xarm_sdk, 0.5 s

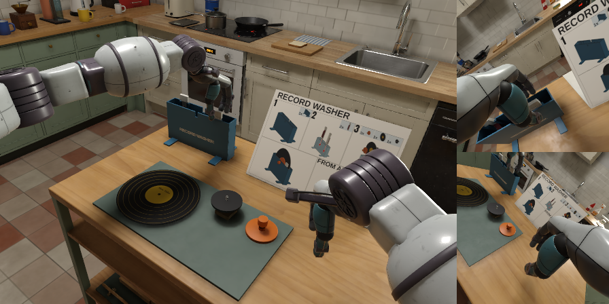R 639 -116 194, -1 1 -100, 90 43 0, 46, tips 21 25 153, 30 91 155, 5 91 155. L 958 393 180, 1 -4 -100, -100 -3 -1, 52, tips 21 -22 153, 30 -94 155, 6 -94 154. Base. Camera 138 -236 698, 68 48 -55, 60 -80 5
right.set_servo_cartesian([638.6, -115.5, 193.9, -179.8, -0.4, 115.6])
right.set_gripper_position(328)
right.move_thumb(20.7, 24.6, 153.2)
right.move_index(30.0, 90.8, 155.0)
right.move_middle(5.5, 90.9, 154.7)
left.set_servo_cartesian([958.4, 393.0, 180.5, -179.6, -2.3, -88.3])
left.set_gripper_position(371)
left.move_thumb(21.3, -21.8, 153.1)
left.move_index(30.0, -93.8, 154.6)
left.move_middle(5.8, -94.4, 154.4)
base.move(0.0, 0.0, 0.0)

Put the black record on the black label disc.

right.set_servo_cartesian([640.8, -108.4, 193.2, -180.1, -0.4, 115.8])
right.set_gripper_position(327)
right.move_thumb(20.9, 24.8, 154.0)
right.move_index(30.0, 90.9, 154.9)
right.move_middle(5.5, 90.6, 154.7)
left.set_servo_cartesian([935.3, 398.2, 231.3, -179.9, 2.5, -94.9])
left.set_gripper_position(372)
left.move_thumb(21.2, -21.7, 153.1)
left.move_index(30.0, -93.5, 154.5)
left.move_middle(5.9, -93.9, 154.3)
base.move(-0.1, 0.0, 0.0)
